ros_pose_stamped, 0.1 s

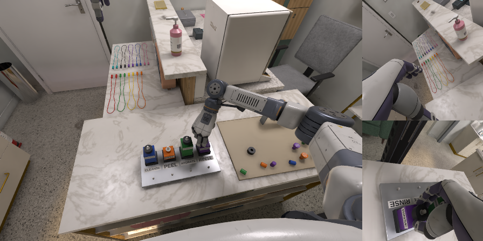R 464 -189 106, 0 0 -100, -75 66 0, 27, tips 14 24 124, 24 65 125, 7 67 125, -10 40 63, -21 39 57. L 620 80 560, 0 0 -100, -100 0 0, 96, tips 15 12 123, 21 -106 124, 4 -106 125, -13 -107 122, -28 -104 102. Base. Camera 125 -16 688, 62 -13 -77, -20 -98 0
right_pose: {position: {x: 0.4637, y: -0.1886, z: 0.1063}, orientation: {x: 0.410, y: -0.912, z: 0.001, w: 0.001}}
right_gripper: {position: 0.0269}
right_thumb: {thumb_x: 0.0142, thumb_y: 0.0242, thumb_z: 0.1240}
right_index: {index_x: 0.0241, index_y: 0.0655, index_z: 0.1249}
right_middle: {middle_x: 0.0066, middle_y: 0.0667, middle_z: 0.1251}
right_ring: {ring_x: -0.0097, ring_y: 0.0400, ring_z: 0.0630}
right_little: {little_x: -0.0205, little_y: 0.0387, little_z: 0.0572}
left_pose: {position: {x: 0.6200, y: 0.0805, z: 0.5596}, orientation: {x: 0.707, y: -0.707, z: 0.000, w: 0.000}}
left_gripper: {position: 0.0960}
left_thumb: {thumb_x: 0.0151, thumb_y: 0.0120, thumb_z: 0.1231}
left_index: {index_x: 0.0211, index_y: -0.1057, index_z: 0.1242}
left_middle: {middle_x: 0.0040, middle_y: -0.1062, middle_z: 0.1253}
left_ring: {ring_x: -0.0125, ring_y: -0.1069, ring_z: 0.1215}
left_little: {little_x: -0.0281, little_y: -0.1044, little_z: 0.1022}
base: {forward: 0.0000, left: 0.0000, turn_left: 0.000}

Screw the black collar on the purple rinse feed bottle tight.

right_pose: {position: {x: 0.4644, y: -0.1897, z: 0.1062}, orientation: {x: 0.164, y: -0.986, z: 0.001, w: 0.001}}
right_gripper: {position: 0.0115}
right_thumb: {thumb_x: 0.0172, thumb_y: 0.0422, thumb_z: 0.1190}
right_index: {index_x: 0.0221, index_y: 0.0555, index_z: 0.1219}
right_middle: {middle_x: 0.0055, middle_y: 0.0575, middle_z: 0.1217}
right_ring: {ring_x: -0.0097, ring_y: 0.0401, ring_z: 0.0607}
right_little: {little_x: -0.0199, little_y: 0.0387, little_z: 0.0550}
left_pose: {position: {x: 0.6197, y: 0.0805, z: 0.5598}, orientation: {x: 0.707, y: -0.707, z: 0.000, w: 0.000}}
base: {forward: 0.0000, left: -0.0001, turn_left: 0.000}
